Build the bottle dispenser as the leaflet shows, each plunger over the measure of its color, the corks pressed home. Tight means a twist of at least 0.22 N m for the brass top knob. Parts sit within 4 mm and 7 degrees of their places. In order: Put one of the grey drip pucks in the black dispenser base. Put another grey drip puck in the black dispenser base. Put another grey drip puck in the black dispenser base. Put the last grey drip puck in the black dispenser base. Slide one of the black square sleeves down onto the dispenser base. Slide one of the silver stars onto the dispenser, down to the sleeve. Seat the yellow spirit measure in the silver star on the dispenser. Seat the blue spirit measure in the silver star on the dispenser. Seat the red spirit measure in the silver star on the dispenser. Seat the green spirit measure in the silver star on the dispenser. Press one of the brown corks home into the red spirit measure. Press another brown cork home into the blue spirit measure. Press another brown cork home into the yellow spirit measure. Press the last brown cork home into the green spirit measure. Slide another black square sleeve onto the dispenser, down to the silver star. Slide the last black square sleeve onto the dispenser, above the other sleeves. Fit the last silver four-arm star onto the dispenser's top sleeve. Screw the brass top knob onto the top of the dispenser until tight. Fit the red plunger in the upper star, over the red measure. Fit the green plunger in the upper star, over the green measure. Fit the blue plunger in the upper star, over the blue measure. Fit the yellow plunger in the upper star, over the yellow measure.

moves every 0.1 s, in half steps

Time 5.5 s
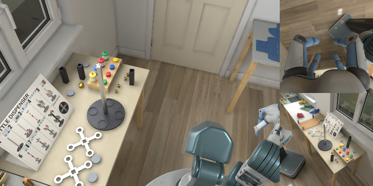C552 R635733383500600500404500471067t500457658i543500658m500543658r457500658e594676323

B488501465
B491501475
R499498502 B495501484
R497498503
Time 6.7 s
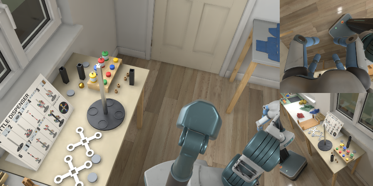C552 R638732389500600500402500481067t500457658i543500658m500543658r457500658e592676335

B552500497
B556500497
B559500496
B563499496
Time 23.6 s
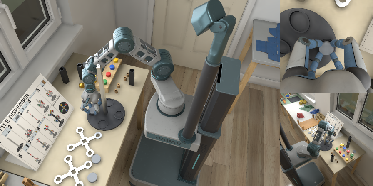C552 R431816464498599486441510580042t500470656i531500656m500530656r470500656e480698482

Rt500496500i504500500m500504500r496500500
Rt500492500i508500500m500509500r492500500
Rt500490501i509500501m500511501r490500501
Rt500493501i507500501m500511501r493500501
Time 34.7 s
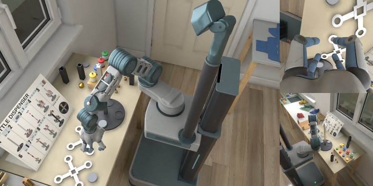C552 R442803398499600502420498559063t500459657i541500658m500541657r459500657e481694442

R486516400498474499500
R494524401497476497500
R501530405497478497500
R504532407497480500500
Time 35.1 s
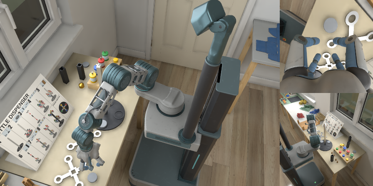C552 R441808377501600501410500544063t500459657i541500658m500541657r459500657e475702426

R508532418497484500500e490544443
R508528434497490500500
R507522454497494500500
R503516468499496502500
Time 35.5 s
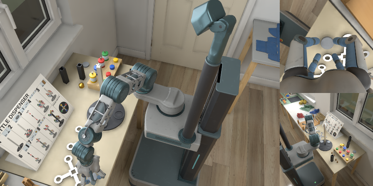C552 R442814364501600501407500538063t500459657i541500658m500541657r459500657e474709416

R501508486499498502500
hold
hold
hold
hold
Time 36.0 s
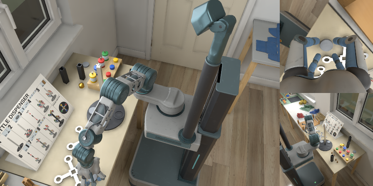C552 R442814363500600500407500537063t500459657i541500658m500541657r459500657e474710414

R500510500
R500522500t500505500i493500500m500494500r506500500
R500528500t500502500i495500499m500496499r504500499
R500524500t500510497i483500494m500483495r517500495
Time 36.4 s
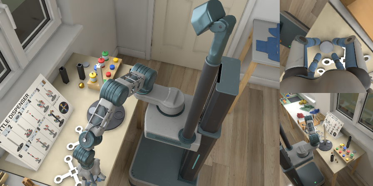C552 R442818363500600500407500537057t500462657i537500658m500538657r462500657e473712413

Rt500504500i494500500m500495500r505500500
R499504502i497500501
Rt500501502i505500502m500505502r495500502
Rt500503501
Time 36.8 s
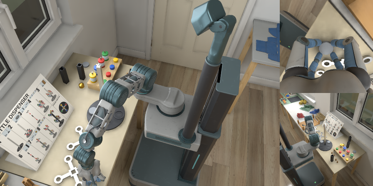C552 R442820363500600500407500537047t500466657i532500657m500533657r467500657e473713413

Rt500504499i492500498m500493498r507500498
Rt500514494i475500490m500476490r525500490
Rt500501500i497500500m500496500r504500500
Rt500507498i492500497m500491497r508500497
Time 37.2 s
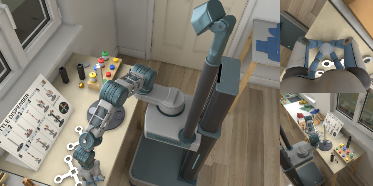C552 R442820363500600500407500537042t500470656i530500657m500531656r469500656e473713413

Rt500516494i478500490m500477490r522500490
R504498508t500522489i469500483m500468483r531500483
R507492526t500519491i472500486m500471486r528500487
R516486552t500517492i475500487m500474487r525500488
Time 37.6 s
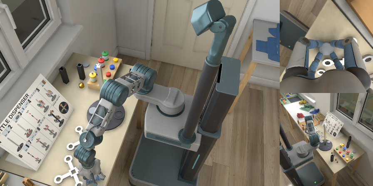C552 R442820364500600500407500537040t500471656i529500656m500531657r470500656e473711415

R523482579t500516493i476500488m500475488r524500489
R531482598500506500500
R535482605500512500500r523500489
R541482604501518498500
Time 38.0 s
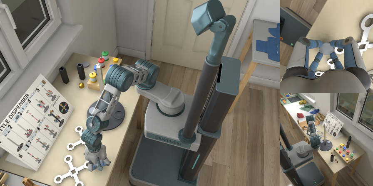C552 R449816384499600499409499541041t500471656i529500656m500531657r470500656e479702429

R545482602501524498500
R552484600501526498500e547462575
R556484598501528498500
R556486598501528498500
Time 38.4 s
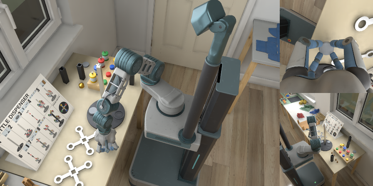C552 R458812403499600500417500555041t500471656i529500656m500531657r470500656e489693444

R552490597501528498500
R545494602501528498500
R533496608501528498500
R520500610501524498500
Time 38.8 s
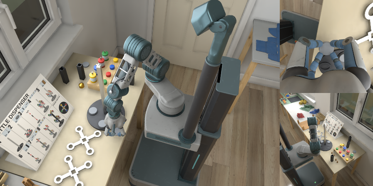C552 R469810427499600500432500573041t500471656i529500656m500531657r470500656e498686458

R512504611501522498500
R506506606501516498500
R502508595
R498508574500502500500
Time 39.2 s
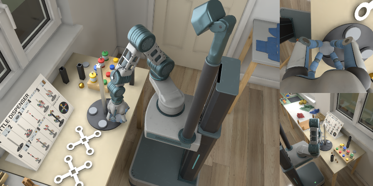C552 R471812450500600500440500580041t500471656i529500656m500531657r470500656e501684470

R498508553
R497506532
hold
hold
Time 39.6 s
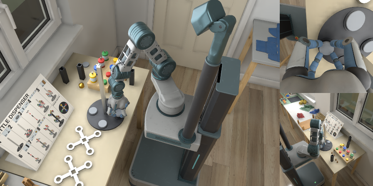C552 R470813457500600499441500580041t500471656i529500656m500531657r470500656e501684474

hold
R501506498498500499500
R501512498
R500516500498500499500
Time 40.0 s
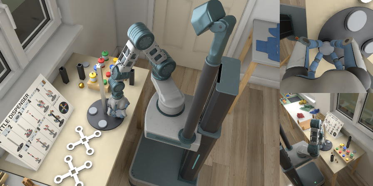C552 R471814457501600499441501581041t500471656i529500656m500531657r470500656e500685473

R500516500
hold
hold
R501500498
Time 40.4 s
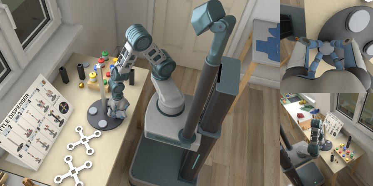C552 R471816457501600499441502580041t500471656i529500656m500531657r470500656e498686472

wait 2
Rt500508497i488500495m500487495r512500496
Rt500499500i499500500m500499500r499500500
Rt500498500i502500500m500502500r498500500
Rt500496500i504500500m500504500r496500500
Rt500491500i509500500m500508500r492500500
Rt500490500i510500500m500510500r491500500
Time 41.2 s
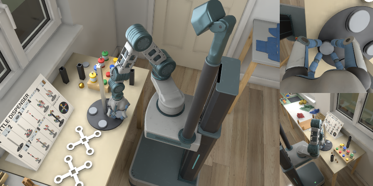C552 R471816457501600499441502580047t500468656i532500657m500534657r467500656e498686472

Rt500493501i507500501m500506501r494500501
hold
hold
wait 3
R500482500
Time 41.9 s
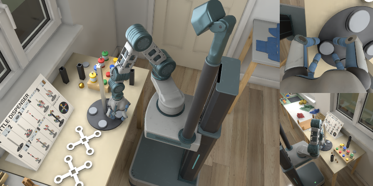C552 R471816457501600499441502580063t500459657i541500658m500541658r459500657e498686472

R502462501
R509436508
R517416514
R524404525e606470551
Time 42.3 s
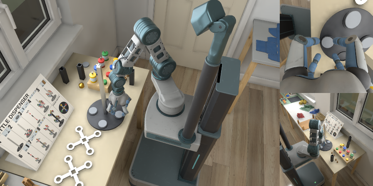C552 R472804458500600498441502580063t500459657i541500658m500541658r459500657e510680478

R526404537t500498500i502500500m500501500r498500500e611478551
R523408553
R513416566500502497500
R499430580500504497500
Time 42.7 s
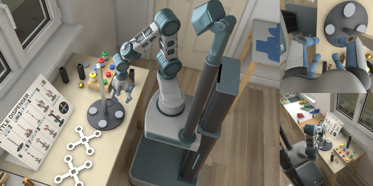C552 R477786467500600498441502580065t500458657i542500658m500542658r458500657e532676488

R489442592501506498500
R477456597501506498500
R464468600501506498500
R457480602503506500500
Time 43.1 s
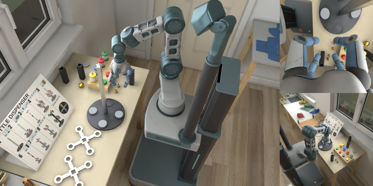C552 R473774489501600497444502583066t500457657i543500658m500542658r457500658e536676491

R453488601503506500500
R448494597503506500500
R442498595503508500500
R438502594502508501500
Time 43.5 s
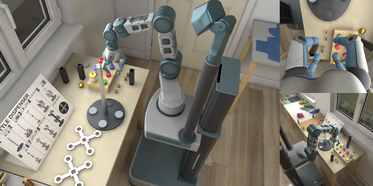C552 R462772509501600498448502585066t500457657i543500658m500542658r457500658e525677495

R436506593502508501500
R432510589502508501500
R430514585504508501500
R425516581504506501500e426542540
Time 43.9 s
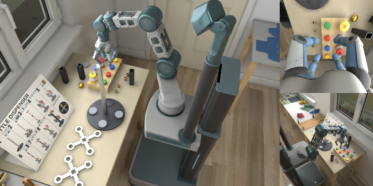C552 R448774528501600498453502588066t500457657i543500658m500542658r457500658e510683503

R424518580503506503500
R421524577502508501500
R417530572502508501500
R417536566503508503500
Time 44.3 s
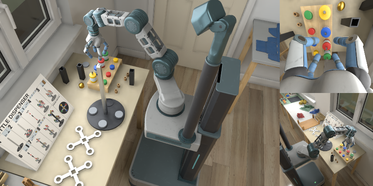C552 R434777543501600498457502590066t500457657i543500658m500542658r457500658e492694512

R418542565503508503500
R422552560503506503500
R423566553503506503500
R433578543503506503500
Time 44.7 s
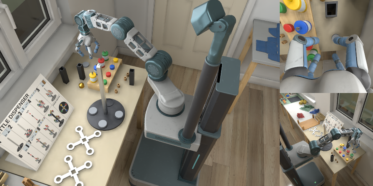C552 R416789557500600499462501592066t500457657i543500658m500542658r457500658e475712519

R444588534502506501500
R458592525
R472590515503504503500
R484572507
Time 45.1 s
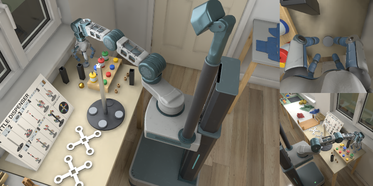C552 R407807563500600499465501594066t500457657i543500658m500542658r457500658e464732521

R492552504
R496530502503502500500
hold
R498500499500500500500
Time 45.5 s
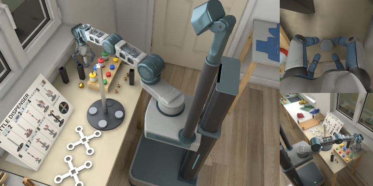C552 R406814564500600500466500594066t500457657i543500658m500542658r457500658e463737520

hold
hold
hold
R498512499
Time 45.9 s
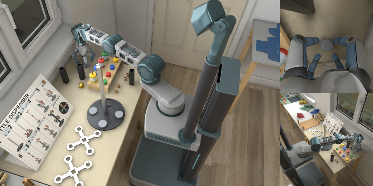C552 R406814564500600500466500594066t500457657i543500658m500542658r457500658e463738520

R498522499t500506500i494500500m500493500r506500500
R498528499t500512500i488500500m500488500r512500500
R500524500502500501500t500512500i488500500r512500500
R500514500t500507498i489500497m500488496r511500497
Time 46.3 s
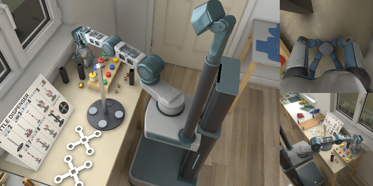C552 R406820563500600500466500594045t500468658i532500658m500532658r468500658e462740520

Rt500503500i496500500m500497500r504500500
Rt500506498i492500497m500490496r508500497
Rt500513496i482500493m500481493r518500493
Rt500519491i472500486m500470485r529500486
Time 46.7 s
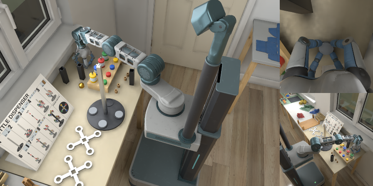C552 R406820563500600500466500594042t500470657i530500657m500530657r469500657e462740520

Rt500517492i475500488m500473487r526500488
Rt500515494i478500490m500476489r523500490
Rt500513495i480500491m500477490r521500491
hold
R500490500500502500500m500478490r520500491e502504504
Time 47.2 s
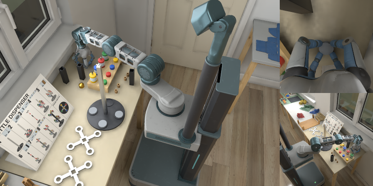C552 R406820563500600500466500594041t500470657i530500657m500530657r470500657e462740520

R501470498500506500500t500513495
R504444495500510500500i481500491
R509418489498516499500t500512495i481500492m500479491
R518406478498522499500
